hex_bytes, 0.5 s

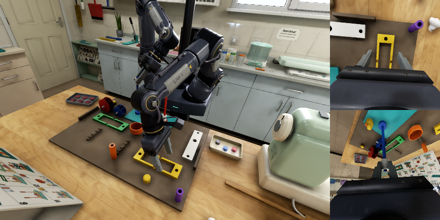R -103 286 655, -58 79 -22, 35 0 -94, 19. L 29 438 346, 31 94 -15, -43 0 -90, 72. Base. Camera 491, 4 56 83, 100 -7 0

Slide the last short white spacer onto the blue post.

AFF7FABD5800800800FFF79E80091980080080057C800800800
